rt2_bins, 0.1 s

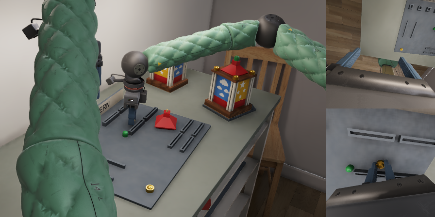R 861 -100 21, 1 0 -100, 45 -90 1, 21. L 687 363 340, 0 0 -100, 0 -100 0, 110. Base. Camera 216 852 709, 42 -77 -48, -85 -52 8

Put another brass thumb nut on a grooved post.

0 128 129 132 128 128 128 218 128 128 128 128 128 128 0 128 128 128
